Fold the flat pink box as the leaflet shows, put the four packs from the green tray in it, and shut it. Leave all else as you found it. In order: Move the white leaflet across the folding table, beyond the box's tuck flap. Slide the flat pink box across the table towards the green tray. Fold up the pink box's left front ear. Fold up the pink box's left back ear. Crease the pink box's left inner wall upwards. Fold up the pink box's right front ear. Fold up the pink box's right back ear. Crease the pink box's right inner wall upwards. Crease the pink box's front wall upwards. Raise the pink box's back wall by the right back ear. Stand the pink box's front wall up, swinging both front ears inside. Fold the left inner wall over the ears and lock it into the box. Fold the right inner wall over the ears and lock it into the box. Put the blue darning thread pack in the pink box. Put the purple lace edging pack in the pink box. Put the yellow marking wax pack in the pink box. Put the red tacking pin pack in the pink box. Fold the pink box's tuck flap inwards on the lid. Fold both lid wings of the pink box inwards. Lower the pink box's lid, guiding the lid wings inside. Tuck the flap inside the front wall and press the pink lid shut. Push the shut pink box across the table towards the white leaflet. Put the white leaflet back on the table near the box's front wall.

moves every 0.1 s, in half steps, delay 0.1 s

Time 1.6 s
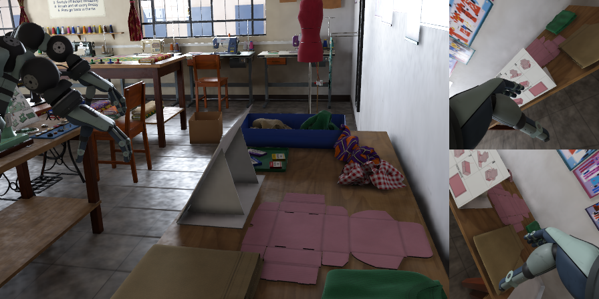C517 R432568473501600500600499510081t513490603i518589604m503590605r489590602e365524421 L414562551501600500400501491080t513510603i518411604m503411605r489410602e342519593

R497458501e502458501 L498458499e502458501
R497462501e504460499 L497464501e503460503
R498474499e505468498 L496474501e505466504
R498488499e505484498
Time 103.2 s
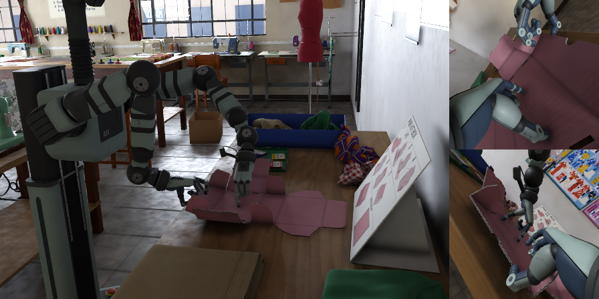C517 R474635565548587505587452508031t514509591i513568591m505537563r492534556e444538542 L507641575502600498518502598057t513510602i513417605m505464563r491466556e479557650

R539462491500500506500t497503499
R546468491499500508500e471450515
R550474490499500510500t498504499
R553482487500500513500 Li503505501
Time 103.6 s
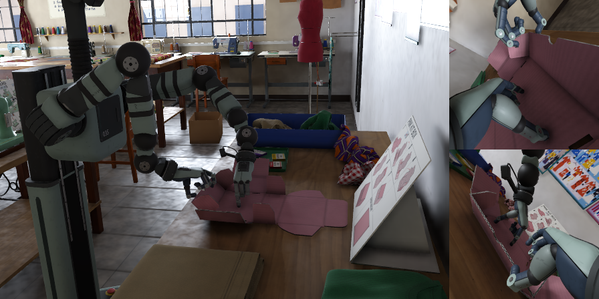C517 R480629563543590504590457508031t513509591i513568591m505537563r492534556e438527545 L507641575502600498518502598057t512510602i513417605m505464563r491466556e479557650

R553488487499500515500t499503499
R539470491498500518500
R516440497498500523500t499501500
R502436501498500518500 Li501506501
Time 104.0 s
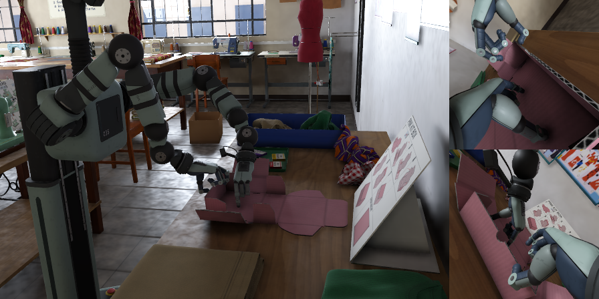C517 R488625561532595504594467509028t512512590i513568591m505537563r492534556e434521543 L507641575502600498518502598057t513510602i514417605m505464563r491466556e479556650

R495466502t501498500
R498492499
Rt501498500 Li502507502
hold
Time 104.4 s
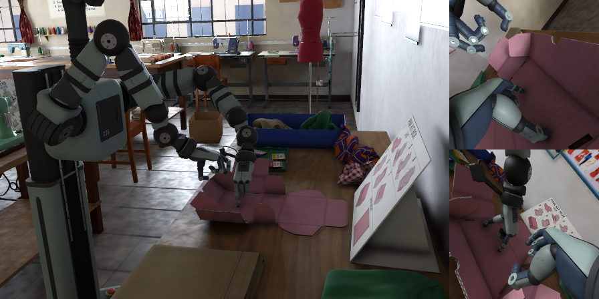C517 R488617561525597503596475509028t512511590i513568591m505537563r492534556e426514544 L507641575502600498518502598057t513510602i513417605m505464563r491466556e479556650

Rt500499500 Li501508502
hold
R499498497 Li501507501
hold
Li501506501
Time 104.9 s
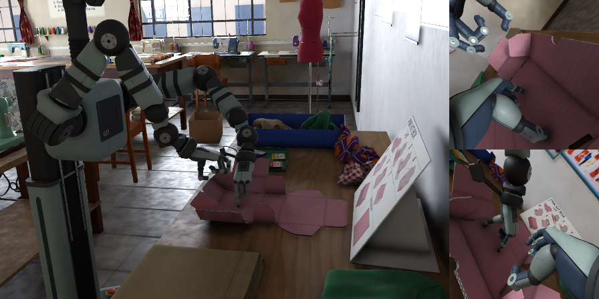C517 R488617561525597503596475509029t513510591i513568591m505537563r492534556e426513544 L507641575502600498518502598056t513510602i513418606m505464563r491466556e479556650

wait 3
Li501507501
hold
hold
Rt501498504i499503505
Rt502493510i499510511 Li501508502
Rt500486512i500516511
Rt500483508i501515506
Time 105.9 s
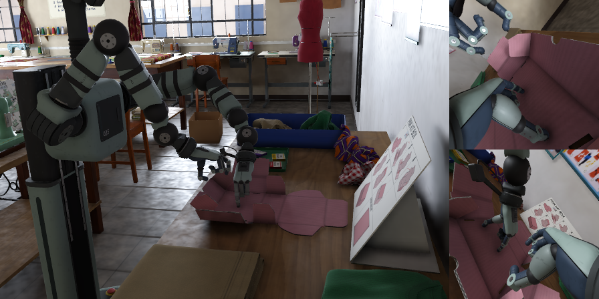C517 R488617561525597503596475509035t514507595i512573598m505537563r492534556e426513544 L507641575502600498518502598057t513510602i513418605m505464563r491466556e479556650

Rt501487503i501507503
Rt500494500i501504500 Li501507501
Rt499498500i500501500
hold
